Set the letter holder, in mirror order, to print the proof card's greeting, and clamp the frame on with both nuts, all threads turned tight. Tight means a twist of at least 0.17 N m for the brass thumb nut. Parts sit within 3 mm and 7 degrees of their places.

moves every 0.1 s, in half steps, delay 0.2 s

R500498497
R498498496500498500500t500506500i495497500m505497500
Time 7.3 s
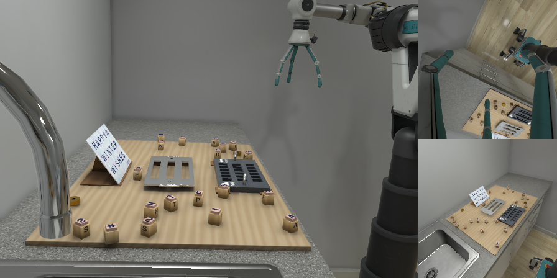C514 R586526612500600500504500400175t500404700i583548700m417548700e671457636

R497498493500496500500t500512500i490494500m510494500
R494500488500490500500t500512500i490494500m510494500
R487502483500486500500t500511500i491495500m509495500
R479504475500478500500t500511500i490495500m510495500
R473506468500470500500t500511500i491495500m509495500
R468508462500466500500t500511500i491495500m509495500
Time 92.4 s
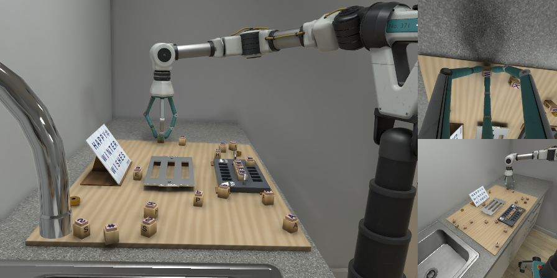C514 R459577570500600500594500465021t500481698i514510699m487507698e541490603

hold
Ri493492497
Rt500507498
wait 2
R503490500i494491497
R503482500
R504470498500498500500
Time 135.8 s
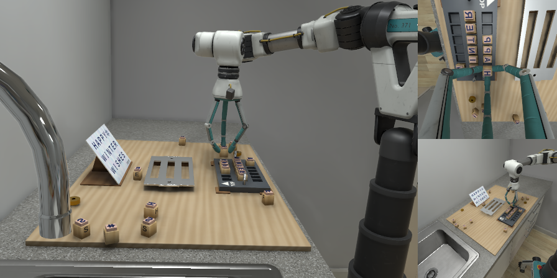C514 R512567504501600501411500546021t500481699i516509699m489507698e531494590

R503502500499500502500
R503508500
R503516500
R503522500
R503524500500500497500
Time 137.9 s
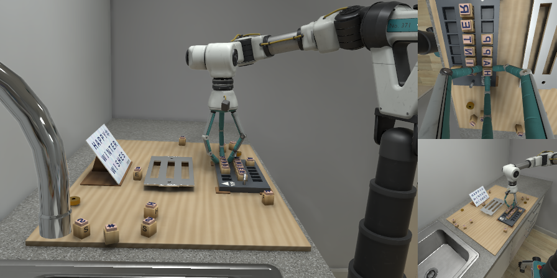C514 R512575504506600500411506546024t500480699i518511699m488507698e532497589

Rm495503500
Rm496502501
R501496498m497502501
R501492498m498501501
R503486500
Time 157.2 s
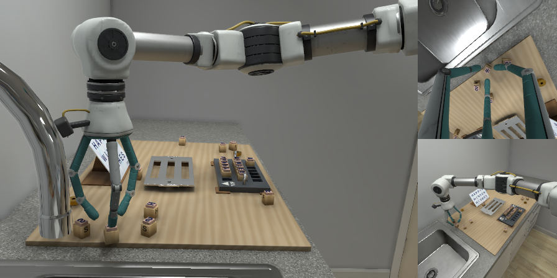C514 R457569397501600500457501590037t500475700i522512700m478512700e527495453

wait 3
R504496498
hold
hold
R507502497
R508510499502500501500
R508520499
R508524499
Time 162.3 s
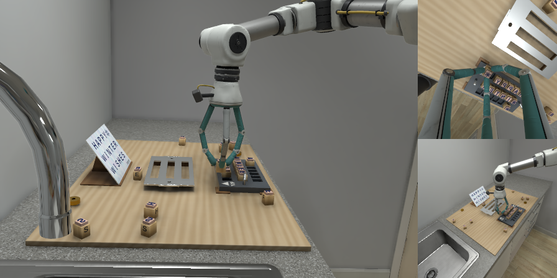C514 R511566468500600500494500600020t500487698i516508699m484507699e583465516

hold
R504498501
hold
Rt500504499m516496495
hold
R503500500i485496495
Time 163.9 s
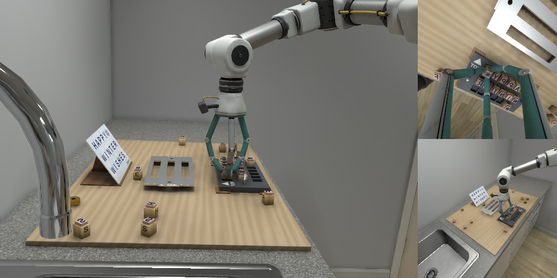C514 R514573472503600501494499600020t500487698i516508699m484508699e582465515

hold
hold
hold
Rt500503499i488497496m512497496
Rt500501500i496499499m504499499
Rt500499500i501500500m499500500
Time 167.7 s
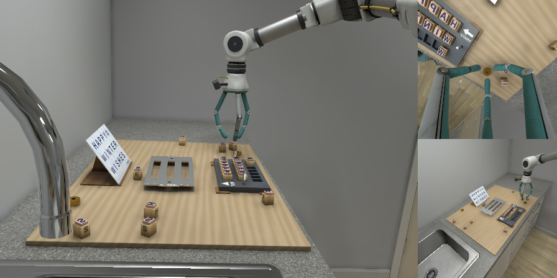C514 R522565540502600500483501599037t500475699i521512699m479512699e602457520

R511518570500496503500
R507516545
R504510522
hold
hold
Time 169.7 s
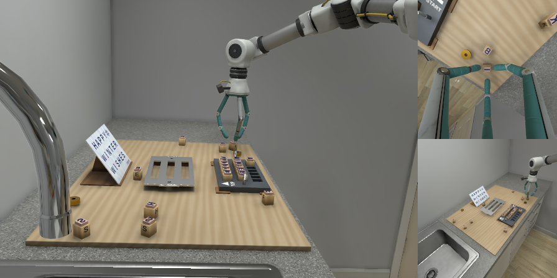C514 R524571557500600500481500598037t500475699i521512699m479512699e600463520

R502518497t500507500i493496500m507496500
R502512497t500500501i499500500m501499500
R502506497t500504499i494497498m506496498
Rt500509497i488493496m512493496
Rt500512497i486492496m514492496
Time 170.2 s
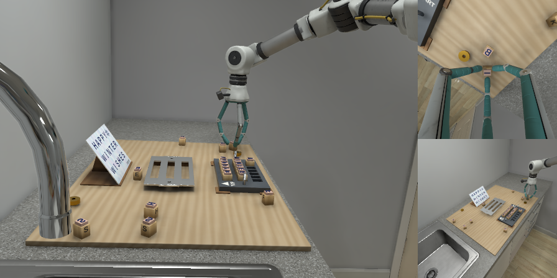C514 R524576557500600500481500598028t500479699i517510699m483510699e598464520

hold
Rt500506499i494494498m504498499
Ri494493498
hold
hold
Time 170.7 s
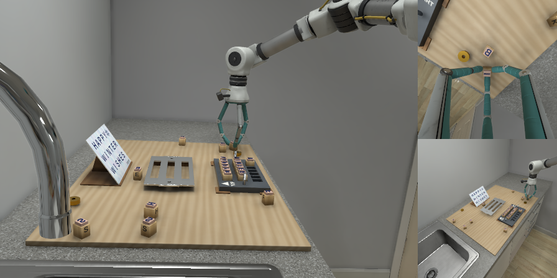C514 R524577557500600500481500598021t500481699i514510698m488507698e598465520

R502492497
R502484497
R501470496500502500500
R501460491500504500500e502502501
R503454482500516500500i494492497
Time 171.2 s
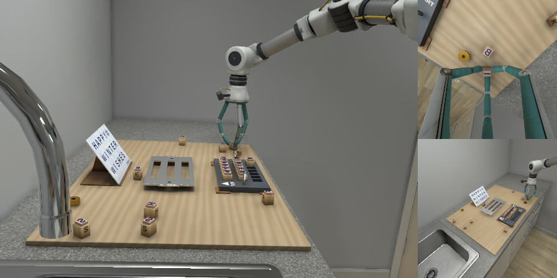C514 R524576557500600500481500598021t500480699i515510699m488507698e598464520

R507452470500528500500
R510458453500550500500
R512466432500568500500
R514478416500588500500
R515486405500600500500
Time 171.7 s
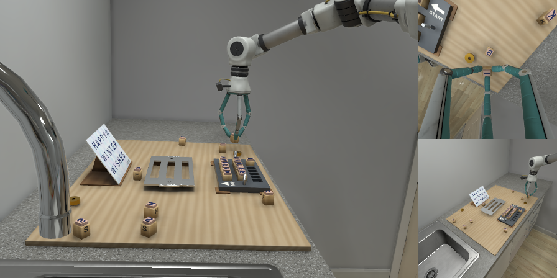C514 R525567552500600500500500600021t500480699i515509699m488507698e604458520

R515492397498610499500e506466492
R516496393498614499500t500508498i491491497m506496498e501468491
R517498391498616499500t500509497i490490496m507495497e497468490
R516498393500616500500t500510497i489490495m508495497e493466490
R516498393500616500500
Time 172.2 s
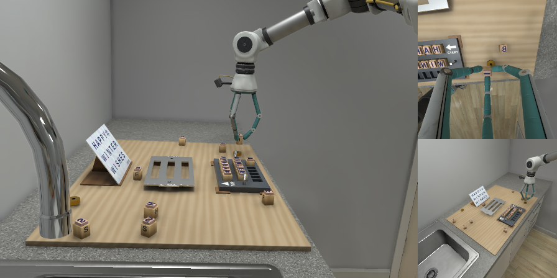C514 R527565535500600500560500580021t500480699i515509699m488507698e606450518

R516498393499614502500m507496497
R516498396499612502500
R516498400499608502500
R515500412498596499500
R511504427498580499500
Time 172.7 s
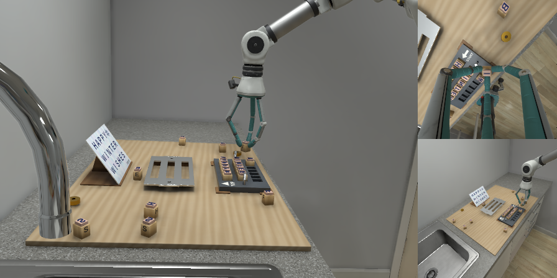C514 R530565513500600501599500511020t500480699i515509698m489506698e605441515

R510506445498558499500e479498495
R507506463500540500500t500508498i492491497m504497499
R505504479t500507498i494492497m502499499
R503502490500510500500
Rm502498499
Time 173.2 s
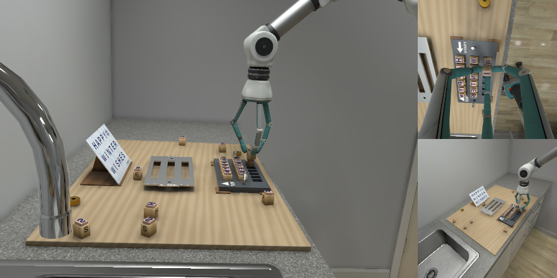C514 R533566499500600500591500458021t500480699i515509699m488507698e601436512

Ri493492497
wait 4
R503496500
hold
hold
hold
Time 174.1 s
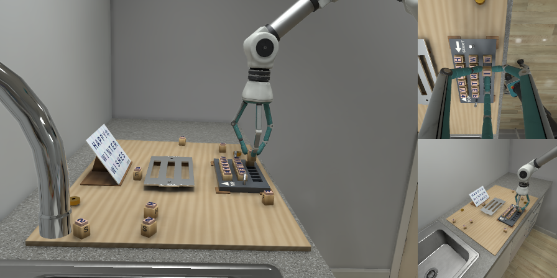C514 R533567498500600500589500454021t500480699i515509699m488507698e600436512

R501502498
R501510498502502501500
R502518497
R502522497
R502524497
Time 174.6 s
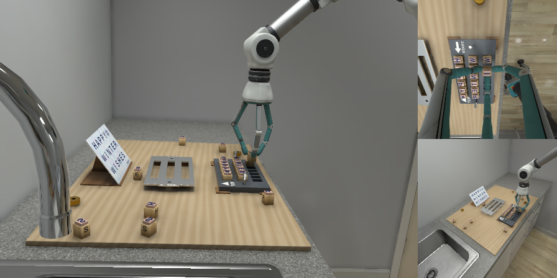C514 R533568498500600501589500454021t500480699i515509699m488507698e600436512

R501524498i492491497m501499500
R501522498
R501518498
R504512498
R502508497
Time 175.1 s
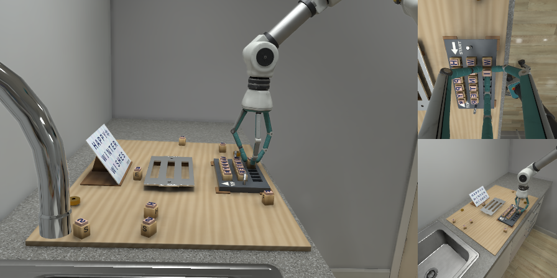C514 R533573498500600501589501454022t500480699i515509699m487507698e597438513

R501504498i492491496m502498499
R501502498
hold
hold
hold
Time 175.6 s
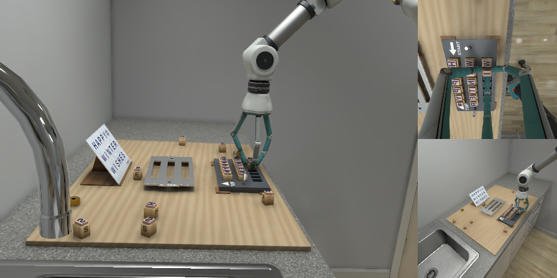C514 R533575498500600501589501454021t500480699i515509698m487507698e596439513

Rt500504499i496495498m501499499
Rt500501500i500500501m500500501
Rt500499500i501500500m499501500
Rt500498500i501500500m499501500
hold
Rm499500500
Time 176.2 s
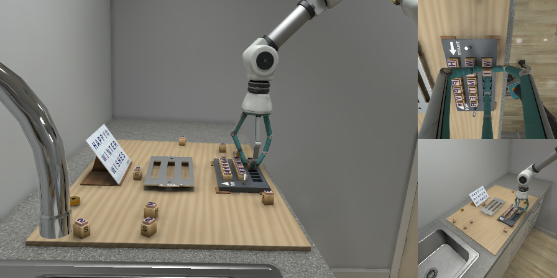C514 R533575498500600501589501454025t500478699i516510699m487508698e596439513

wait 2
R502496497
hold
R501492498
R501488498
R501480498t500498500i502501500m498502500
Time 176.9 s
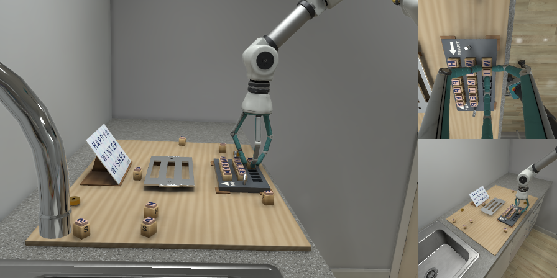C514 R533575498500600501589501454026t500478699i517510699m486508698e596439513

R502472497
R501468496i503502500m496502500
R497466493500498500500i503501500m496502501
R489472485500490500500m496502501
R477480471500480500500i502501500m497502501
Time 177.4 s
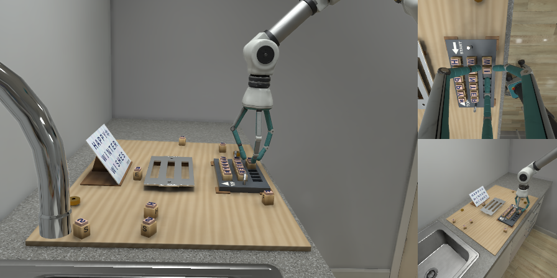C514 R533571498500600501589501454032t500476699i519511699m483510698e598437512

R460490453500466500500
R442496433500452500500
R427498417500440500500e437566509
R414498403500430500500e428580507
R406498397500424500500t500499500e419596503
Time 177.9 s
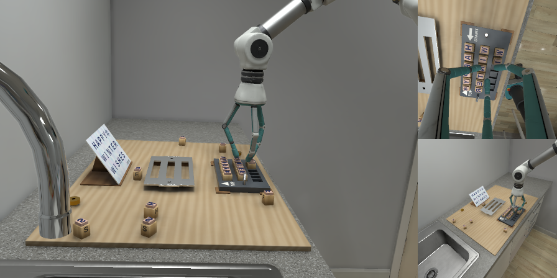C514 R524568489500600501597500478036t500476699i522512699m479512699e592441513

R404498394500422500500
R405498392500422500500
R405496392500422500500
R407496393502422501500
R404496394502420501500
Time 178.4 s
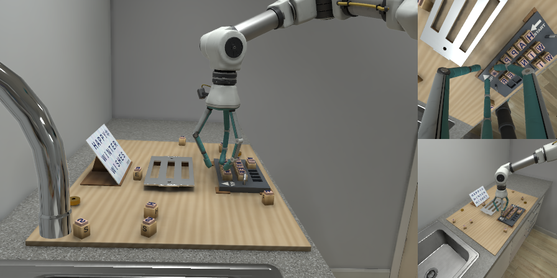C514 R506568469500600500596500527037t500475699i522513699m479512699e578458513

R405498392502420501500
R405498392500422500500
R405496392500422500500e406608405
R405496392500420500500e409580397
R407496393502420501500e411560388
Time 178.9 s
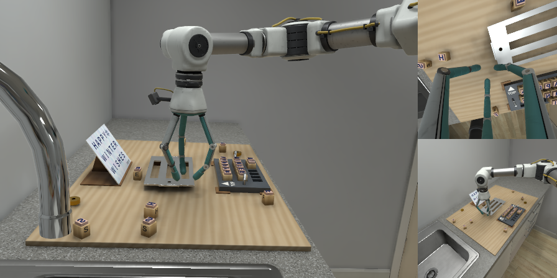C514 R486568447500600500566500575037t500475699i522513699m479512699e559488502

R407496393500420503500
R407496393500420503500
R407496393500420503500
R407496393500422503500
R410496395502422501500
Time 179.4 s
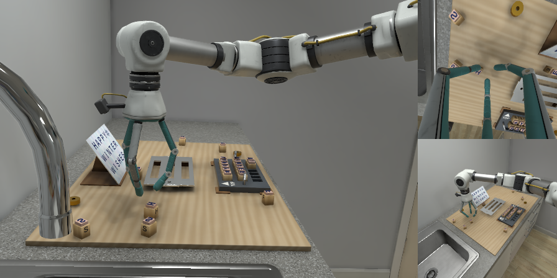C514 R465568425501600500515500599037t500475699i522513699m479512699e540501479

R418498406502430501500
R430500420499438502500
R447504440499452502500
R465504457500466503500
R482504474500480503500
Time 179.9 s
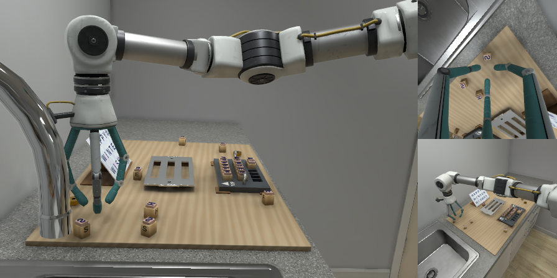C514 R446569404501600500462500593037t500475699i522513699m479512699e526498447

hold
hold
hold
hold
hold
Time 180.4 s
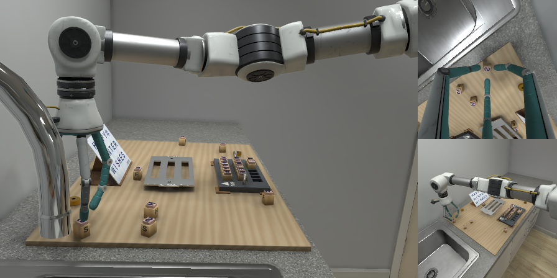C514 R444570401500600500454500589037t500475699i522513699m479512699e524497441

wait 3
R506502499
R506510499500504500500
R506518499
R506524499500504500500
R506524499
R506522499t500502500i499499500m502499500
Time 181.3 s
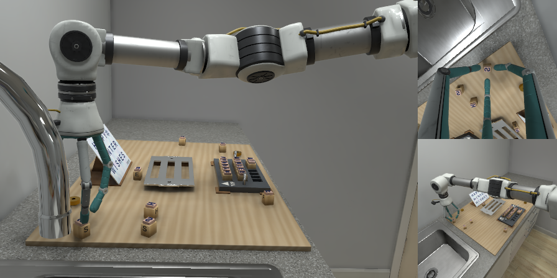C514 R444571401500600500456500590037t500475699i522513699m479512699e525498441

R503516500t500507500i494496500m504498500
R503512500t500510500i491495500
Rt500504500i496498500m504498500
Rt500498500i501501500m504498500
R504500501i502500500
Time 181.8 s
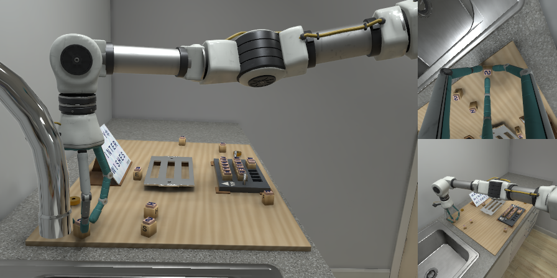C514 R444576401500600500456500590026t500481699i517511700m483510699e525500441

Rt500504499i496497499m502499499
Rt500509498i490494497m506496497
Rt500512497i485491495m511494496
Rt500511497i486490495
Rt500509498i490490496m507496498
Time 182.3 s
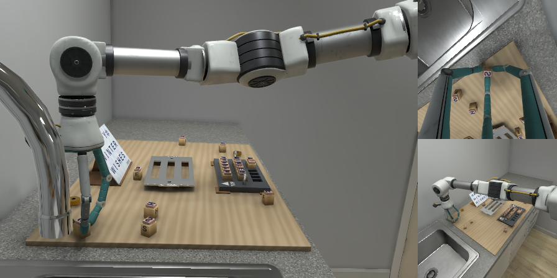C514 R444577401500600500456500590021t500482699i515511699m488507698e525500441

Rt500507498i492491497m504498499
hold
hold
R506490499
R506480499
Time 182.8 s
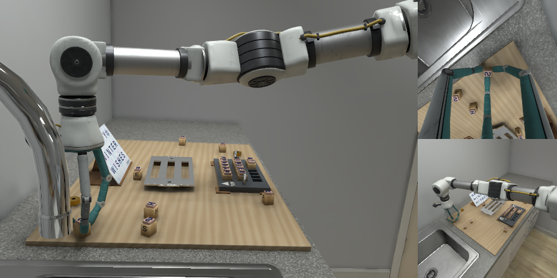C514 R444577401500600500456500590021t500482699i515511699m488507698e525500441

R507468500500502500500
R509456504500506500500
R523450516500514500500i492490496m505498498
R537450531500526500500
R556458556500542500500
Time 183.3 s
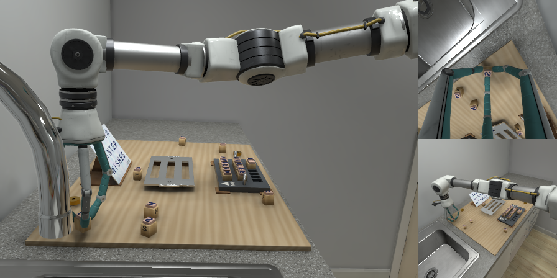C514 R444573402500600500457500590021t500482699i515511699m488507698e525499442

R575468574500558500500
R593480590500570500500
R603488600500580500500e567516635
R608494606500584500500t500509497i490489496m506497498
R610496607498586499500t500510497i488488495m507497498
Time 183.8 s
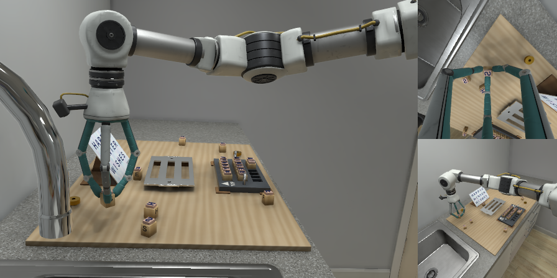C514 R457565415499600500492500600020t500482699i516510699m489507698e534500468

R610496607500586497500t500511497i487488495m508496498
R611496605500586497500
R611496605500586497500i488488495m507496497
R610496607500586497500
R610494607498588499500
